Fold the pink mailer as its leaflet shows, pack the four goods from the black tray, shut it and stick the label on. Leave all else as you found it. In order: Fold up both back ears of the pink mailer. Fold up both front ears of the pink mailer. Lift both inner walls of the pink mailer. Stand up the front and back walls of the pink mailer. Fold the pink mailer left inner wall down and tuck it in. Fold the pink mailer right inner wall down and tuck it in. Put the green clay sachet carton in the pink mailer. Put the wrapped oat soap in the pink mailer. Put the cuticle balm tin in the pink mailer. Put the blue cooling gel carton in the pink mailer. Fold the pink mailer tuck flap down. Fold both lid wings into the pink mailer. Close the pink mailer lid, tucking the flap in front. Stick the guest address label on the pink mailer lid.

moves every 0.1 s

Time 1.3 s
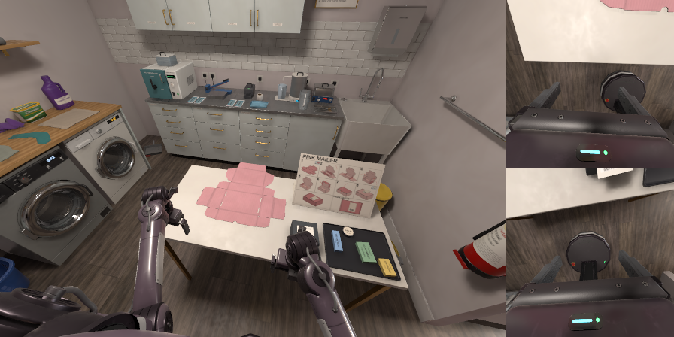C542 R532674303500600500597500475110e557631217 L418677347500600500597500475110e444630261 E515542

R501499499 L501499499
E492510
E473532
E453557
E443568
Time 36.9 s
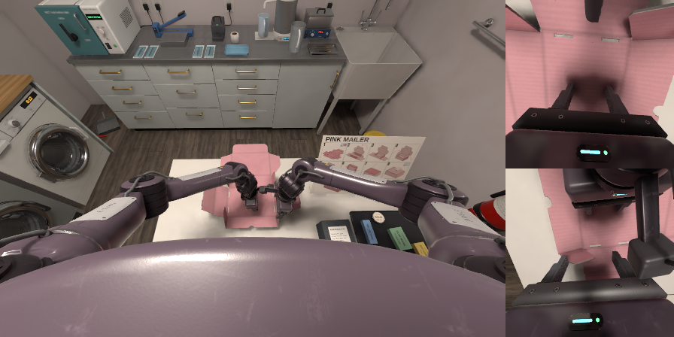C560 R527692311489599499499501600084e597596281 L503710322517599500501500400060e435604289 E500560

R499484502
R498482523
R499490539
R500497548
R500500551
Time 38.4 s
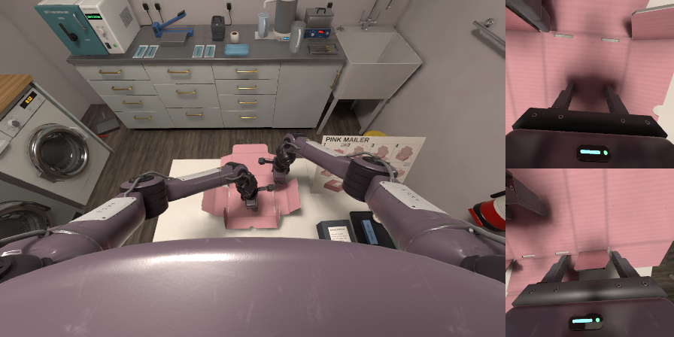C560 R526704350489599500499500600084e567596296 L503710322517599500501500400060e435604289 E500560

hold
hold
hold
hold
R501501500
hold
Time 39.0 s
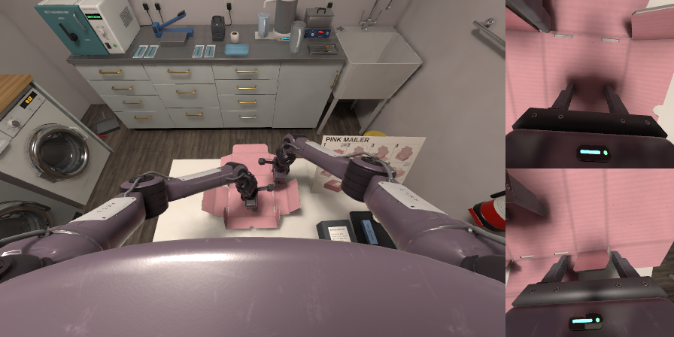C560 R527705351489599500499500600084e567596296 L503710322517599500501500400060e435604289 E500560

hold
hold
R499497497500499500500
R499494494500498500500
R500490491
R500487488
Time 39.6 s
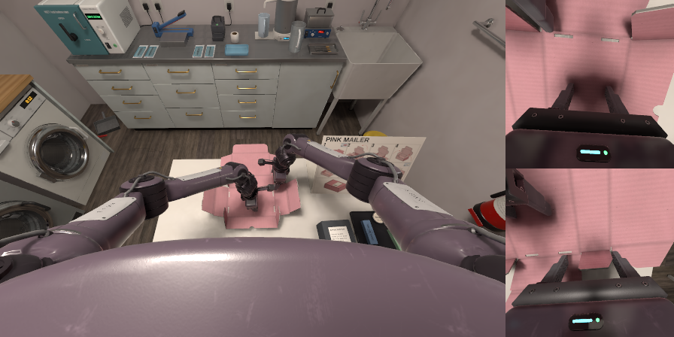C560 R526702349489599500498499600085e571595296 L504710321517599500501500400060e435604288 E500560

R501486485e519496498
R501488482499499500491
R501490482
R501492481498500500479
R501494482497500500500
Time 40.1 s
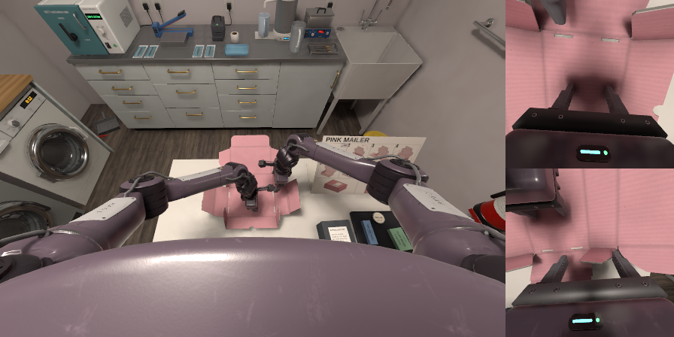C560 R526694342489599502498498600080e582594293 L503710321517599500501500400060e435604288 E500560

R501496482495499499476
R501500481492499499500
R501501481489499500500
R501501479487498500500
R500502478487498499500
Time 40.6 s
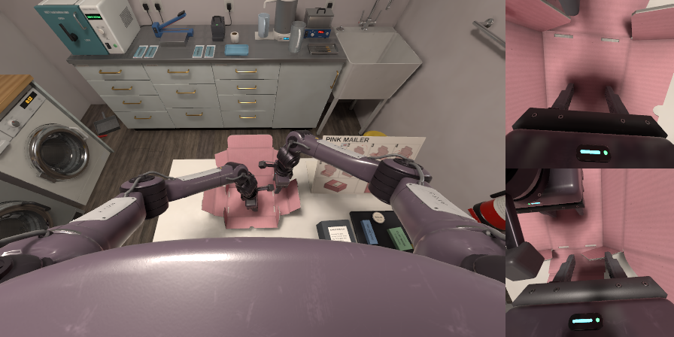C560 R526691336489599492497508600056e581593294 L503710322517599500501500400060e435604289 E500560

R500503478488499499500
R501504479489499500500
R501505483492499500500
R501506486495500500500 L499508497
R501508489 L499498497
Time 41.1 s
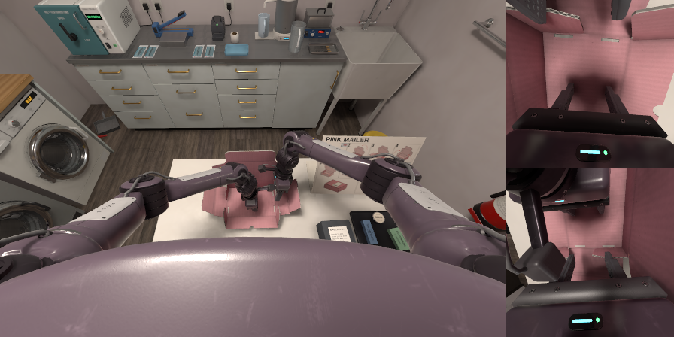C560 R526692327490597476495524597056e578594294 L503710321517599500501500400060e435604288 E500560

R501509492 L500485497500500500500
R501508494 L502465498501499499500
L502454495500499499481
L506465478500499498500
L512482461500499498462
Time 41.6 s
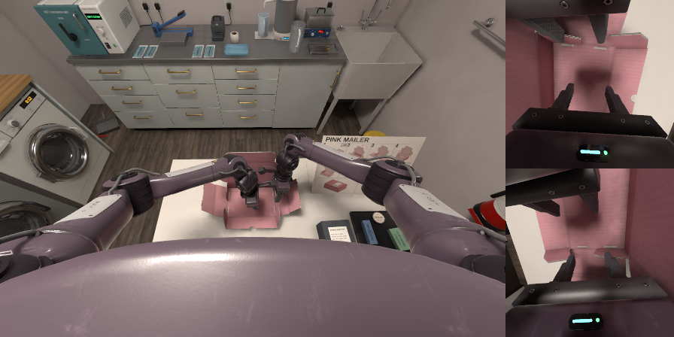C560 R526693325490597476495523597055e579595293 L504695319518598501503501400060e426602288 E500560

L515497451500500498500e493508489
L516506450500500497460
L514509454499500497460
L511508461500500498466
L509506470500500498500
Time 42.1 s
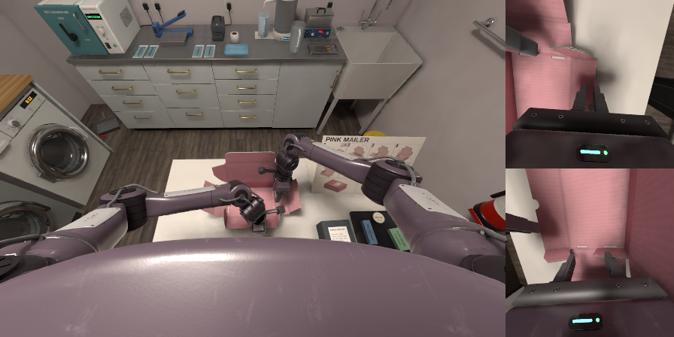C560 R526693325490597476495523597055e578595294 L513696292523597501503500400006e424608281 E500560

L507504477
L503502487
hold
hold
L500500500
hold
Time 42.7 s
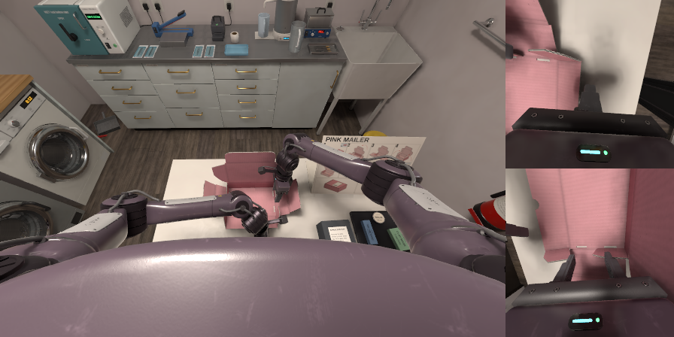C560 R526693325490597476495523597055e578595294 L514697286524597501503500400000e424609279 E500560

hold
L500500500
L501501501
hold
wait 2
L499507499
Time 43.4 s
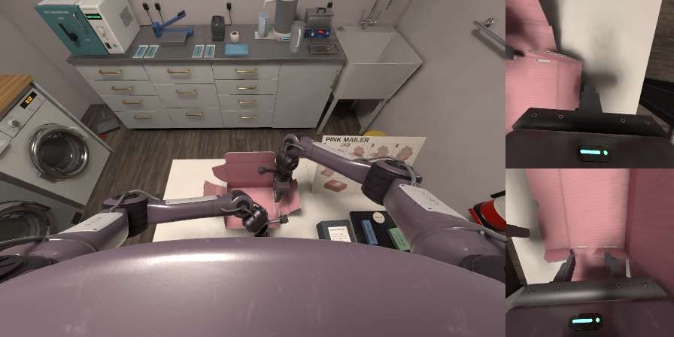C560 R526693325490597476495523597055e578595294 L515698286524597501503500400000e424609279 E500560

L499515498
L499520498
L500520500
L500514501
L500505504
